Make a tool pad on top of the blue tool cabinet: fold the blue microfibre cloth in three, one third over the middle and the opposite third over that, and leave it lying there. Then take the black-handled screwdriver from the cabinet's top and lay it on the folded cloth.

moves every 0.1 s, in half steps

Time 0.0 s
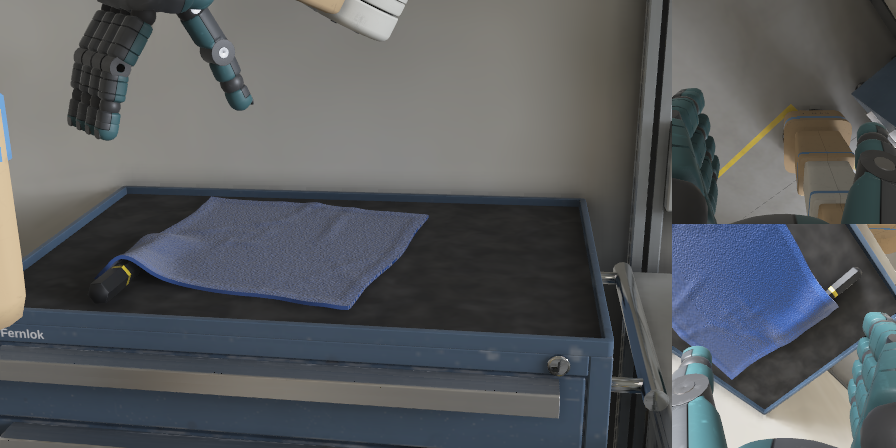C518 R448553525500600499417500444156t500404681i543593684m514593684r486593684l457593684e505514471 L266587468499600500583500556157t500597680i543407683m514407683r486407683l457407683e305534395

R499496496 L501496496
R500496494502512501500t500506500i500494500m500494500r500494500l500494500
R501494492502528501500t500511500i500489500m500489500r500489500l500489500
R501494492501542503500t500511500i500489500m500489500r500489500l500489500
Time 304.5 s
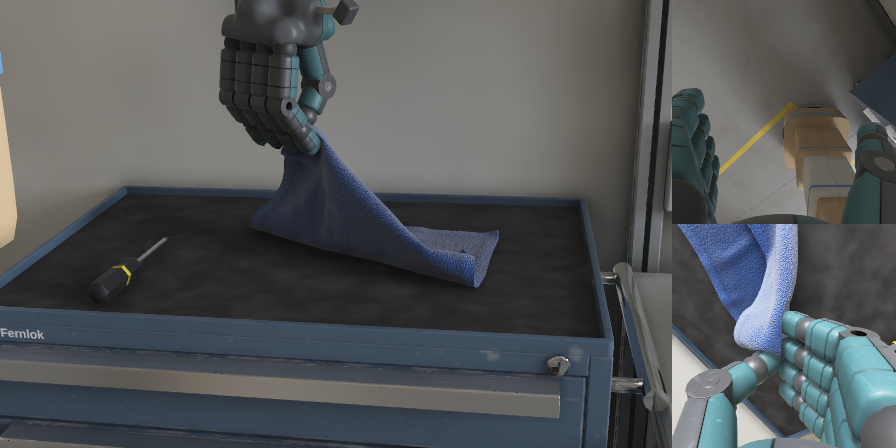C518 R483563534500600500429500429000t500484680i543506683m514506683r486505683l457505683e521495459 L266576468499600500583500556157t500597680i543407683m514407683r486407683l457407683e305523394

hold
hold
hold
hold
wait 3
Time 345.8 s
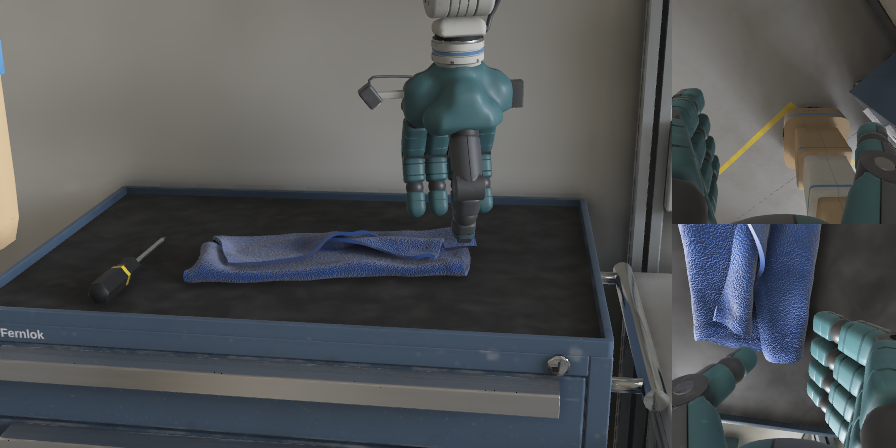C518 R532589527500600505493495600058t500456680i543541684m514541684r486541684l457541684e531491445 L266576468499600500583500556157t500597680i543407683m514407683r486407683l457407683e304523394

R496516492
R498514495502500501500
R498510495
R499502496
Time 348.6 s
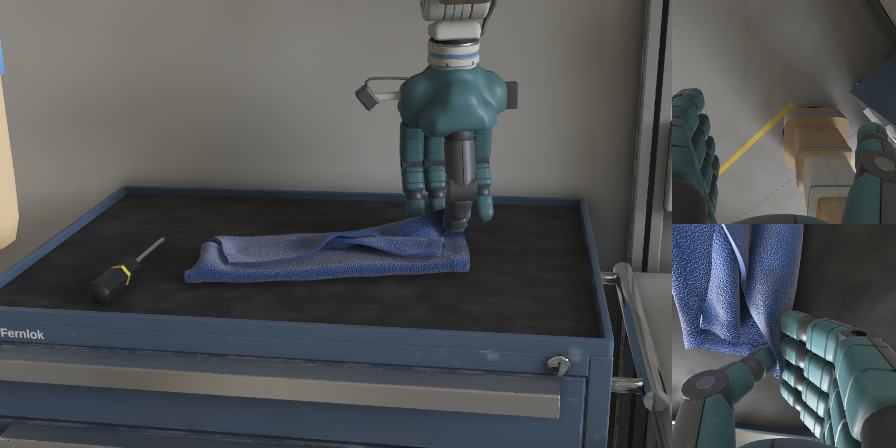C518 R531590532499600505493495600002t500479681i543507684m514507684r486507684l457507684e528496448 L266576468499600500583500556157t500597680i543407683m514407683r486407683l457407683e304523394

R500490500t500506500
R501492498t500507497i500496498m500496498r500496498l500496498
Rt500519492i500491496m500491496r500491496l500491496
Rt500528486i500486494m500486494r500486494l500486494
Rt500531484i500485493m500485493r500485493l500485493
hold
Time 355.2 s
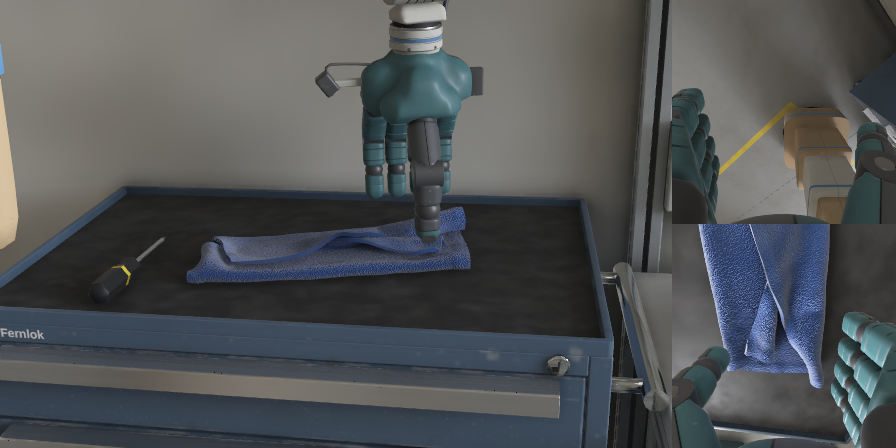C518 R520584524500600505493495600120t500426680i543571683m514571683r486571683l457571683e533484445 L266576468499600500583500556157t500597680i543407683m514407683r486407683l457407683e305523394

R500508500502500501500
R499520504
R499522504
R501518503
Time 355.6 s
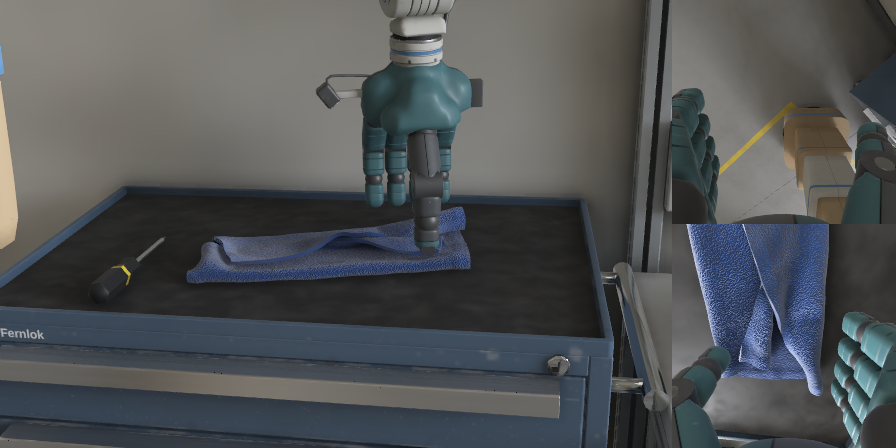C518 R520587525500600505493495600120t500426680i543571683m514571683r486571683l457571683e532490445 L266576468499600500583500556157t500597680i543407683m514407683r486407683l457407683e305523394

R501514503
R500508506
R499502510
R499496515
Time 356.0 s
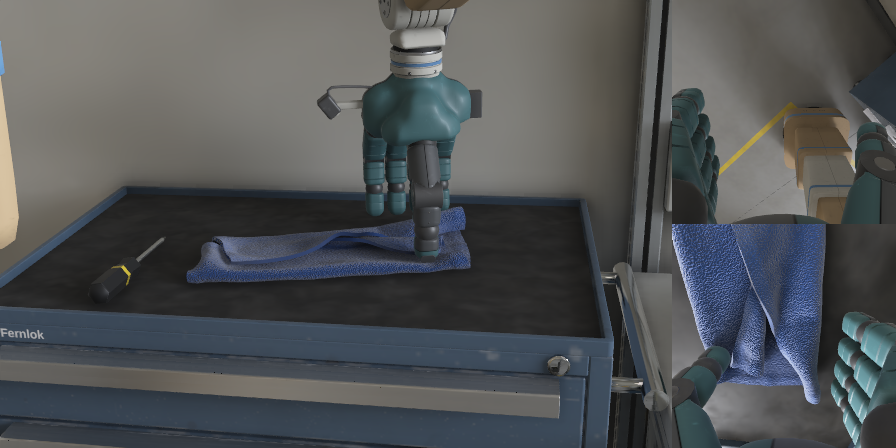C518 R520591528500600505493495600120t500426680i543571683m514571683r486571683l457571683e530496446 L266576468499600500583500556157t500597680i543407683m514407683r486407683l457407683e305523394

R500492519
R502490520
R501488522
R499488521
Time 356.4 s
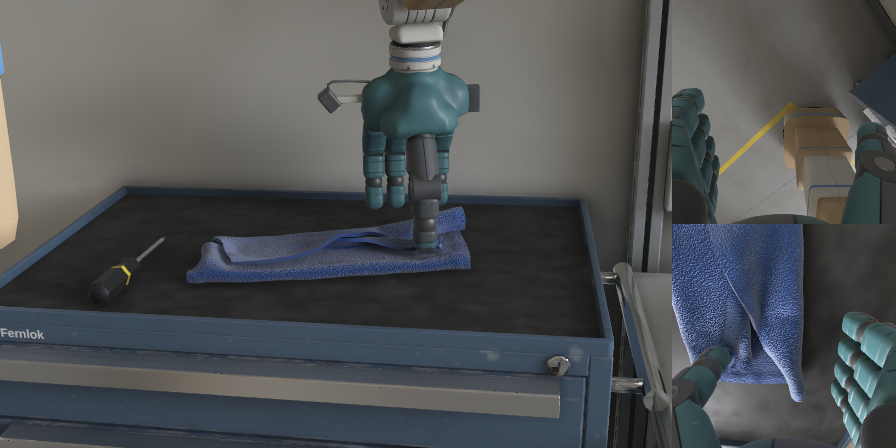C518 R520590532499600505493495600120t500425680i543571683m514571683r486571683l457571683e527499449 L266576468499600500583500556157t500597680i543407683m514407683r486407683l457407683e305523394

R500488523
R503490522
R502492524
R501496522
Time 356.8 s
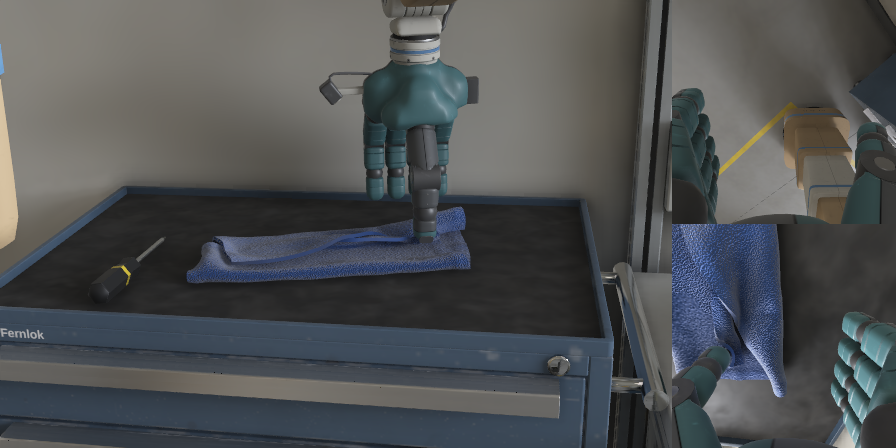C518 R521589539499600505493495600120t500425680i543571683m514571683r486571683l457571683e522502454 L266576468499600500583500556157t500597680i543407683m514407683r486407683l457407683e305523394

R501496522
R500496519
R499496508
hold
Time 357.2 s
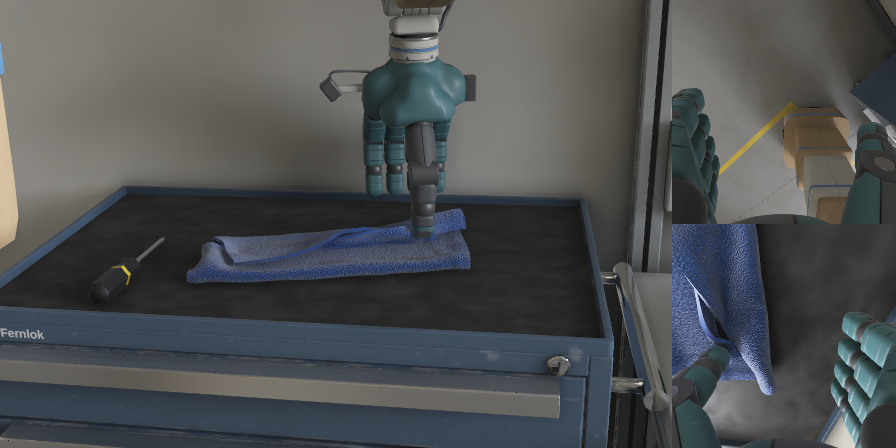C518 R521589544499600505493495600120t500425680i543571683m514571683r486571683l457571683e518505458 L266576468499600500583500556157t500597680i543407683m514407683r486407683l457407683e305523394

hold
hold
hold
R503492492t500503500i500497500m500497500r500497500l500497500
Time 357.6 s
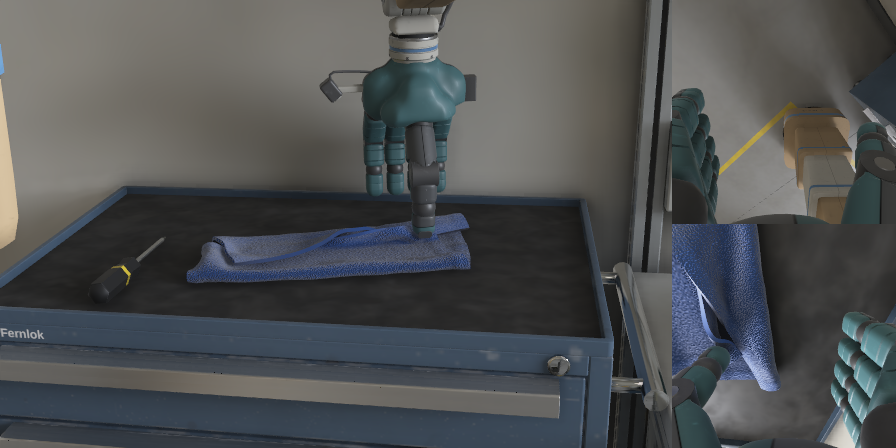C518 R521589544500600506493494600120t500425680i543571683m514571683r486571683l457571683e518505458 L266576468499600500583500556157t500597680i543407683m514407683r486407683l457407683e305523394

R504490489t500508500i500491500m500491500r500491500l500491500
R507488486t500512500i500487500m500487500r500487500l500487500
R507490486t500512500i500487500m500487500r500487500l500487500
R506490487t500512500i500488500m500488500r500488500l500488500
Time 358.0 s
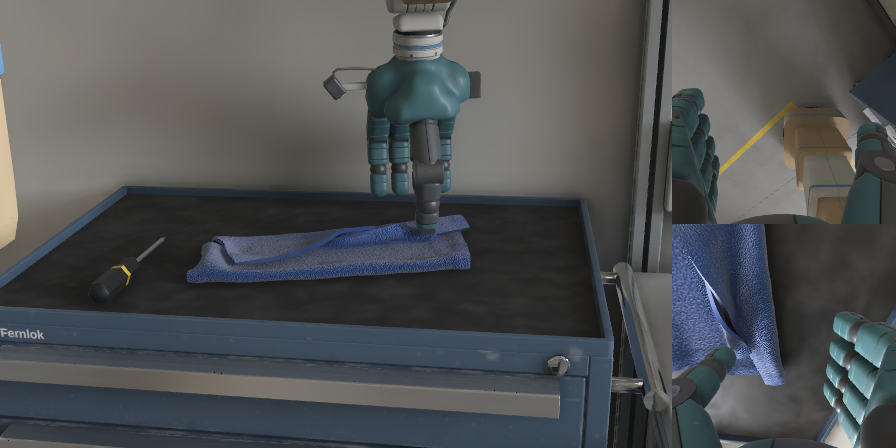C518 R522588542500600506493494600100t500434680i543560683m514560683r486560683l457560683e520503456 L266576468499600500583500556157t500597680i543407683m514407683r486407683l457407683e305523394

R508490488t500512500i500488500m500488500r500488500l500488500
R510492491t500512500i500488500m500488500r500488500l500488500
R509494493t500512500i500488500m500488500r500488500l500488500
R508496494t500512500i500488500m500488500r500488500l500488500
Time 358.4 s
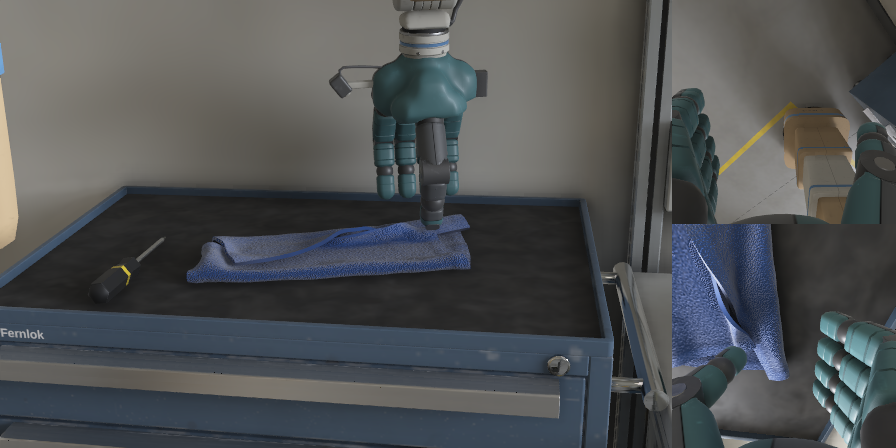C518 R524587541500600506493494600074t500446680i543546683m514546683r486546683l457546683e521502455 L266576468499600500583500556157t500597680i543407683m514407683r486407683l457407683e305523394

R506496494t500512500i500488500m500488500r500488500l500488500
R506496494t500512500i500488500m500488500r500488500l500488500
R507494492t500512500i500488500m500488500r500488500l500488500
R507494492t500512500i500495500m500495500r500495500l500495500
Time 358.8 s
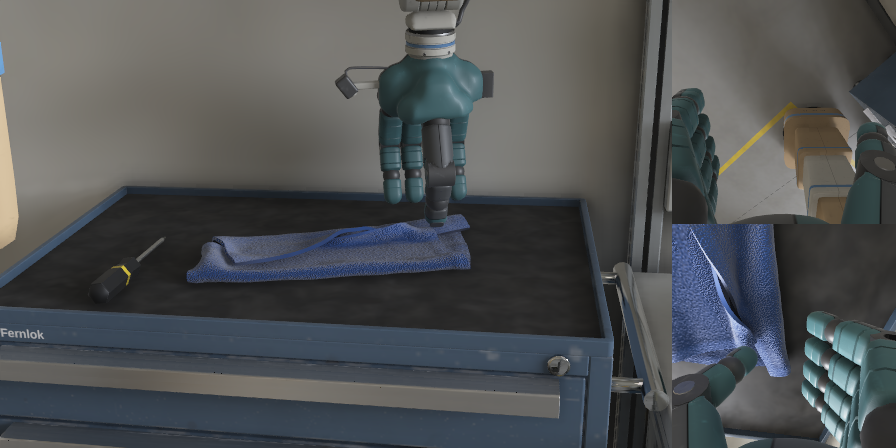C518 R526588541500600506493494600048t500458681i543532683m514532683r486532683l457532683e522501455 L266576468499600500583500556157t500597680i543407683m514407683r486407683l457407683e305523394

R508494494t500508500i500499500m500499500r500499500l500499500
R508496494t500508498i500497499m500497499r500497499l500497499
R506496494t500502500i500498500m500498500r500498500l500498500
R505498493t500503499i500499500m500499500r500499500l500499500
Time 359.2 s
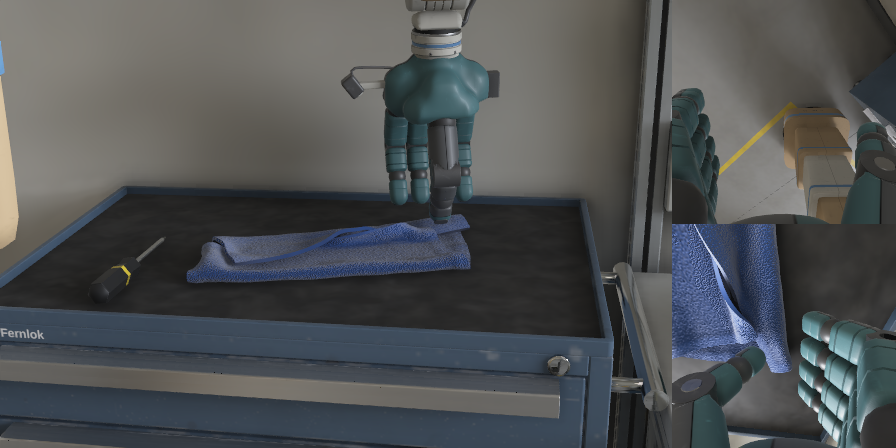C518 R527588540499600506493494600037t500466680i543529683m514529683r486529683l457529683e522501455 L266576468499600500583500556157t500597680i543407683m514407683r486407683l457407683e305523394

R503498492t500514496i500495499m500495499r500495499l500495499
R501500490t500501500i500499500m500499500r500499500l500499500
Rt500504500i500498500m500498500r500498500l500498500
R503498492t500497502i500501501m500501501r500501501l500501501
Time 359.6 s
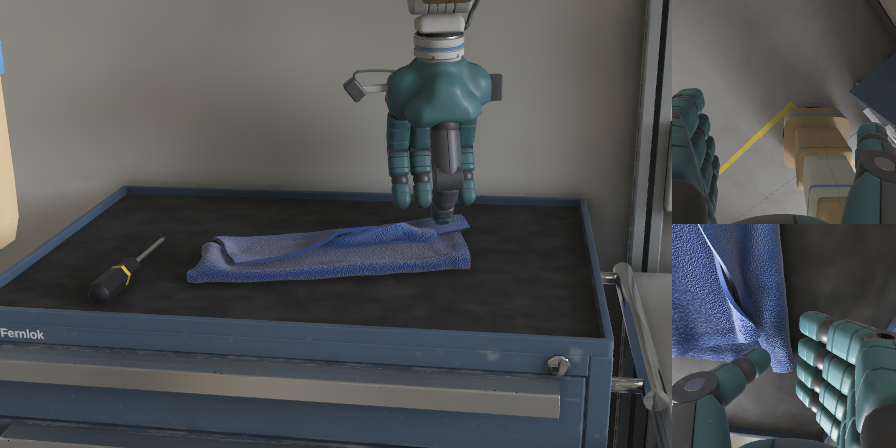C518 R528588540500600506493494600030t500471679i543527683m514527683r486527683l457527683e522501454 L266576468499600500583500556157t500597680i543407683m514407683r486407683l457407683e305523394

R503498492
R503500492
R501500492
R501500492
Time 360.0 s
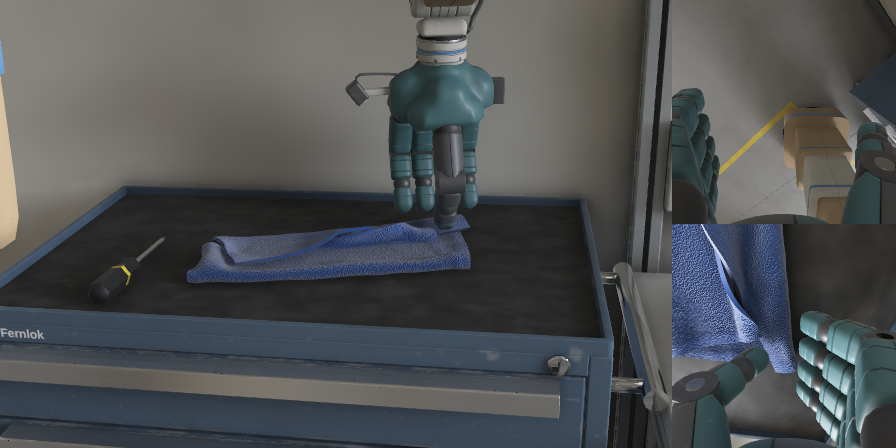C518 R529589539500600506493494600032t500469680i543527684m514527684r486527684l457527684e522502454 L266576468499600500583500556157t500597680i543407683m514407683r486407683l457407683e305523394

R499500489
R499500489
R501500490
R501500490
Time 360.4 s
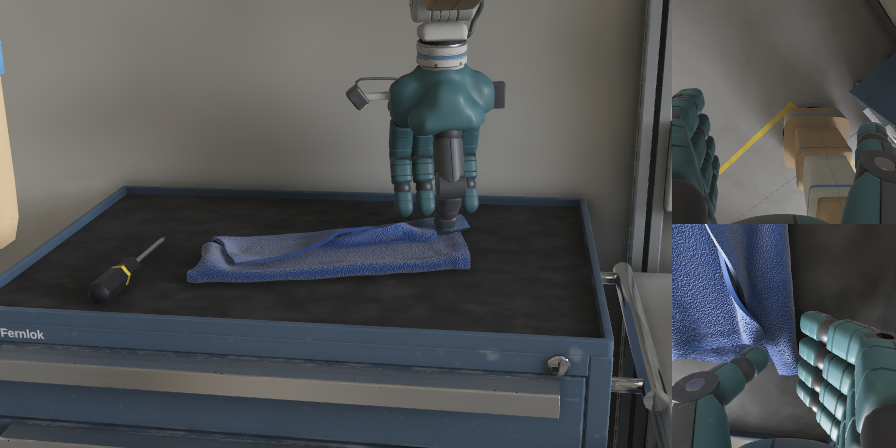C518 R529590538500600506493494600033t500469680i543527684m514527684r486527684l457527684e523502453 L266576468499600500583500556157t500597680i543407683m514407683r486407683l457407683e305523394

R499500489
R499500489
R499500491
R498502493
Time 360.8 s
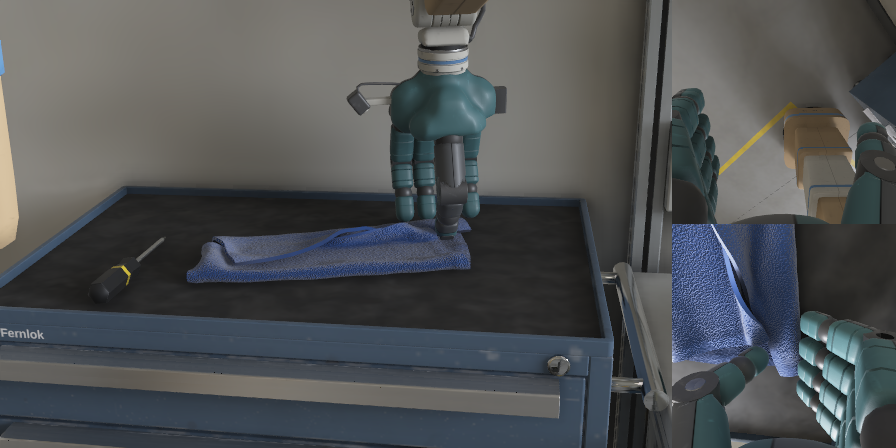C518 R529592537500600506493494600033t500469680i543527684m514527684r486527684l457527684e524502452 L266576468499600500583500556157t500597680i543407683m514407683r486407683l457407683e304523394

R500502494
hold
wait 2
R499496497t500505500i500494500m500494500r500494500l500494500
R500496500
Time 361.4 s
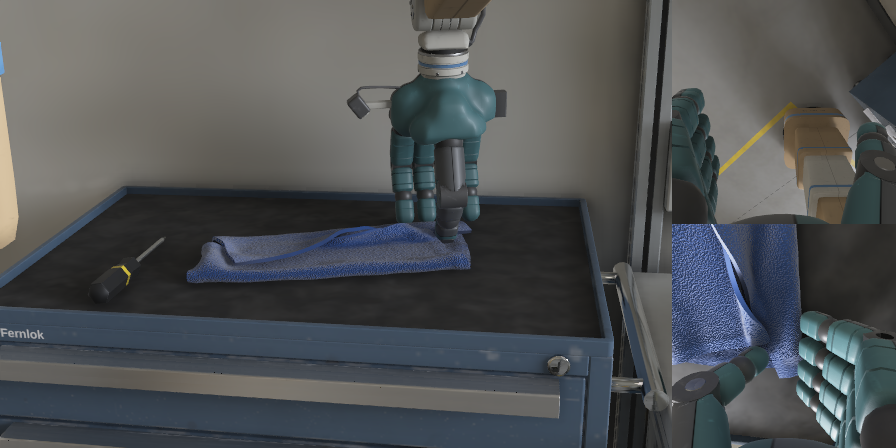C518 R529593537500600506493494600031t500469680i543526684m514526684r486526684l457526684e523503452 L266576468499600500583500556157t500597680i543407683m514407683r486407683l457407683e305523394

R499496502t500505500
R497496501t500505500i500494500m500494500r500494500l500494500
R497496501t500505500i500494500m500494500r500494500l500494500
R500496500t500505500
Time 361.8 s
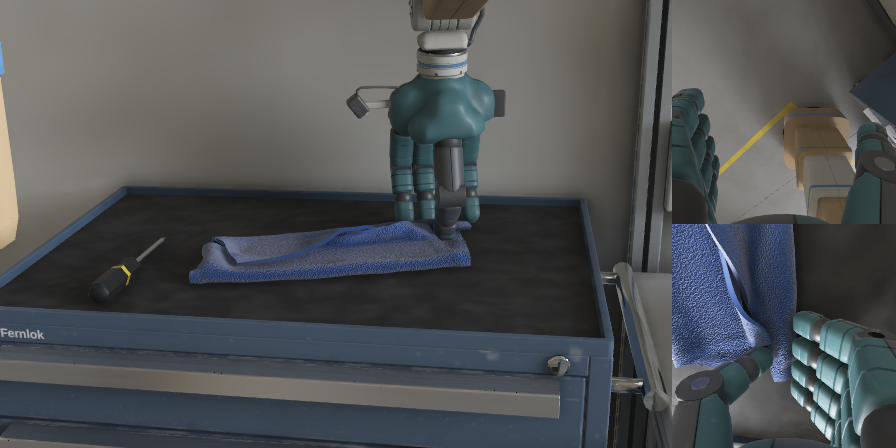C518 R529593538500600506493494600018t500475680i543519684m514519684r486519684l457519684e522504453 L266576468499600500583500556157t500597680i543407683m514407683r486407683l457407683e305523394

R500494500t500505500i500494500m500494500r500494500l500494500
R497492501t500505500i500494500m500494500r500494500l500494500
R497488501t500505500i500494500m500494500r500494500l500494500
R499488502t500505500i500494500m500494500r500494500l500494500
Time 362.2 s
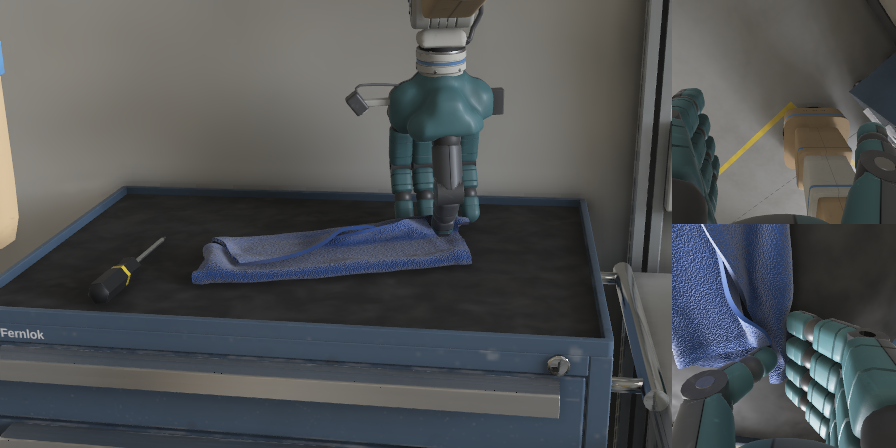C518 R528592539499600506493494600007t500479680i543512684m514512684r486512684l457512684e521504454 L266576468499600500583500556157t500597680i543407683m514407683r486407683l457407683e305523394

R499486502t500505500i500494500m500494500r500494500l500494500
R500486500t500506500i500494500m500494500r500494500l500494500
R500486500t500501499i500494499m500494499r500494499l500494499
Rt500513495i500494497m500494497r500494497l500494497
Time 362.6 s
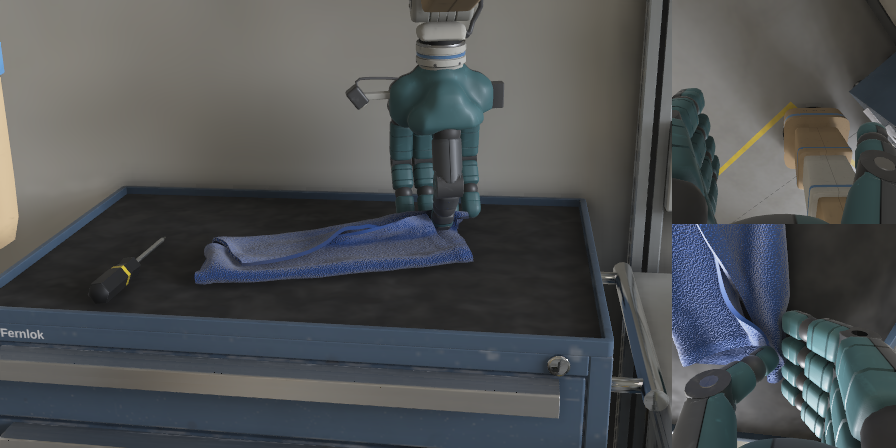C518 R529591540500600506493494600002t500480682i543508685m514508685r486508685l457508685e521503455 L266576468499600500583500556157t500597680i543407683m514407683r486407683l457407683e305523394

R499492496t500524489i500489495m500489495r500489495l500489495
Rt500533483i500486493m500486493r500486493l500486493
R499494496
Rt500531484
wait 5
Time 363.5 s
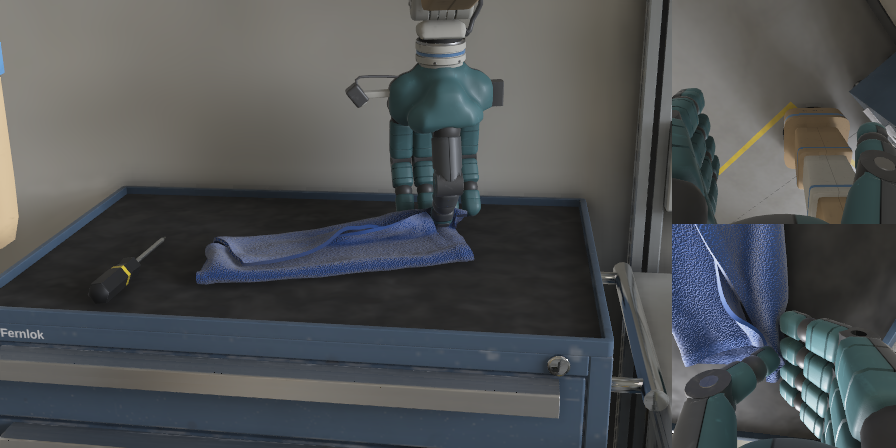C518 R529590540500600506493494600000t500482680i543506684m514506684r486506684l457506684e521503455 L266576468499600500583500556157t500597680i543407683m514407683r486407683l457407683e305523394

R501484492
R501474490
R504470489500500500500
R504472489
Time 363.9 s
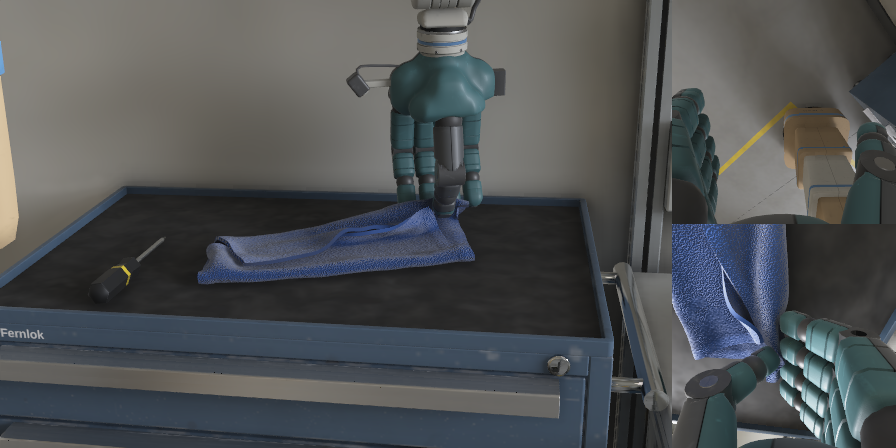C518 R529587539500600506493494600000t500482680i543506684m514506684r486506684l457506684e523500454 L266576468499600500583500556157t500597680i543407683m514407683r486407683l457407683e305523394

R504472489
R505476487
R505476487
R505478487
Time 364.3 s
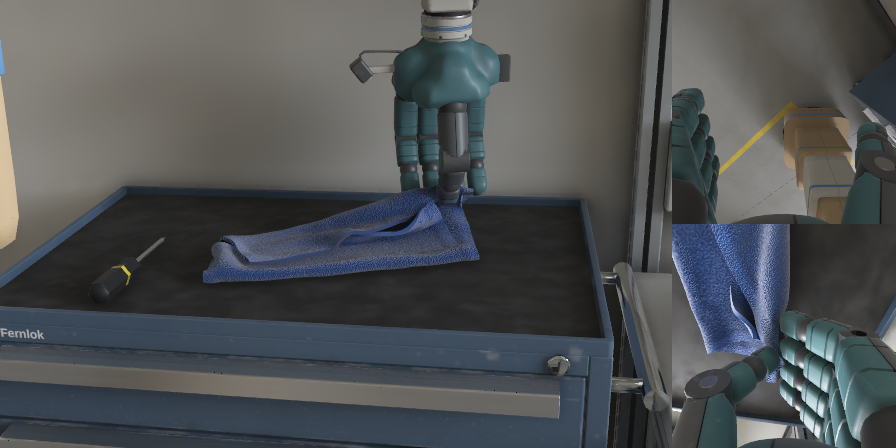C518 R530582537500600505493494600000t500482680i543506684m514506684r486506684l457506684e526495452 L266576468499600500583500556157t500597680i543407683m514407683r486407683l457407683e304523394

R501484490
hold
hold
hold
hold
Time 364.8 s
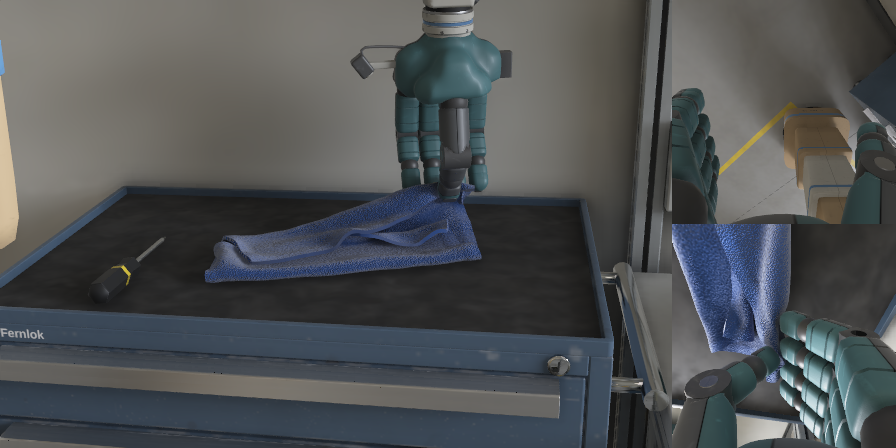C518 R530581537500600505493495600000t500482680i543506684m514506684r486506684l457506684e527493452 L266576468499600500583500556157t500597680i543407683m514407683r486407683l457407683e304523394

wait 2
R500494494
hold
R499496497
R500506506
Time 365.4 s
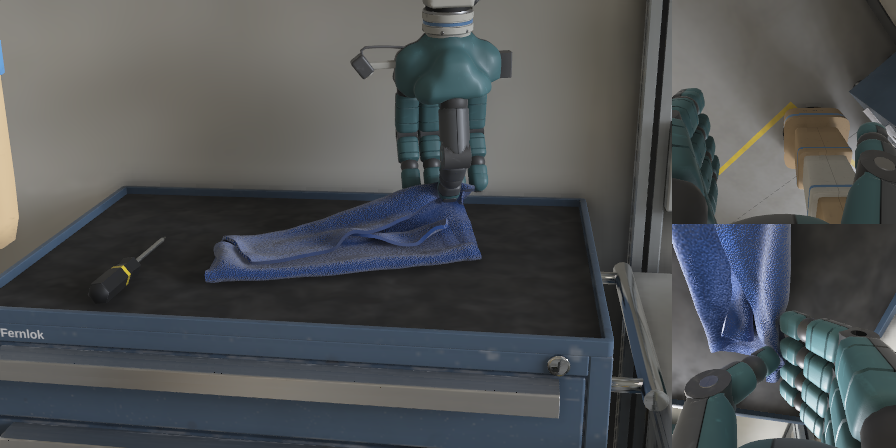C518 R530581537500600505493495600000t500482680i543506684m514506684r486506684l457506684e527493452 L266576468499600500583500556157t500597680i543407683m514407683r486407683l457407683e305523394

R499514515
R498520518
R497520516498498499500
R496520511
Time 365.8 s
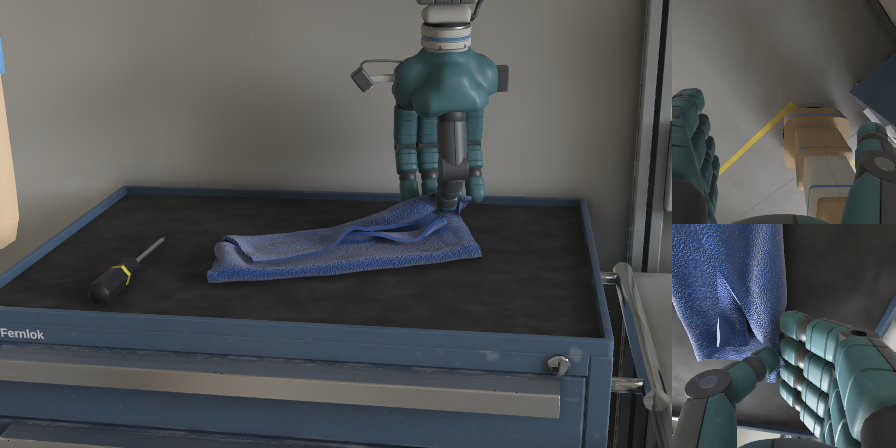C518 R530587542499600504492496600000t500482680i543506684m514506684r486506684l457506684e520501457 L266576468499600500583500556157t500597680i543407683m514407683r486407683l457407683e305523394

R496520511501500498500
R497518509
R495516507
R497506501
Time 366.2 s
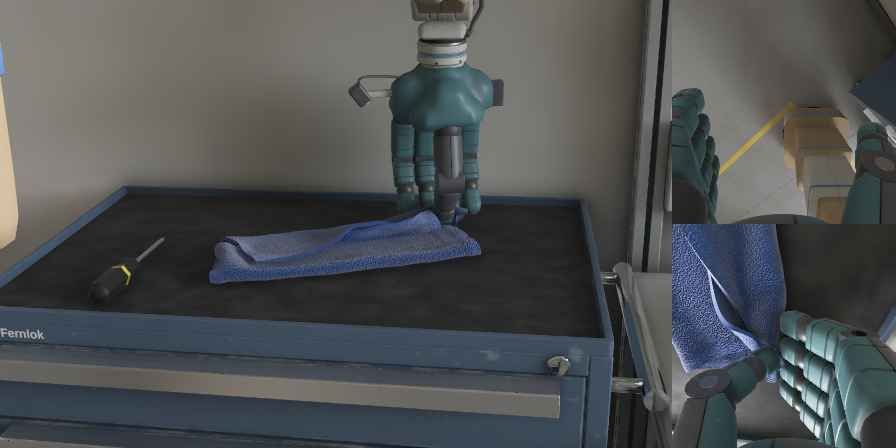C518 R529592545499600504492496600000t500482680i543506684m514506684r486506684l457506684e514506462 L266576468499600500583500556157t500597680i543407683m514407683r486407683l457407683e305523394

hold
hold
hold
Rt500529485i500488494m500488494r500488494l500488494
R498492493t500514492i500502498m500502498r500502498l500502498
